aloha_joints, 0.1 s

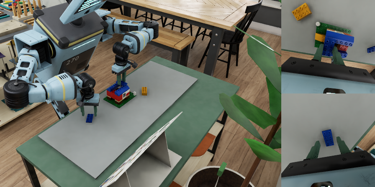R joints 116 53 -98 128 82 -83 -51, 398 -214 47, -1 0 -100, -80 -60 1, 55. L joints 124 23 -92 116 93 -88 91, 404 50 121, 0 1 -100, -3 -100 -1, 31. Torso joints 365. Base. Camera 1175 -880 938, -45 66 -60, 81 59 4
[2.168, 0.407, -1.606, 2.026, 1.629, -1.543, 1.585, 0.28, 2.033, 0.925, -1.709, 2.231, 1.433, -1.452, -0.894, 0.50, 0.365, 0.000, 0.000, 0.000]

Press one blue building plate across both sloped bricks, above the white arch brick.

[2.161, 0.407, -1.612, 2.026, 1.619, -1.538, 1.587, 0.00, 2.033, 0.925, -1.709, 2.231, 1.433, -1.452, -0.894, 0.50, 0.365, 0.000, 0.000, 0.000]
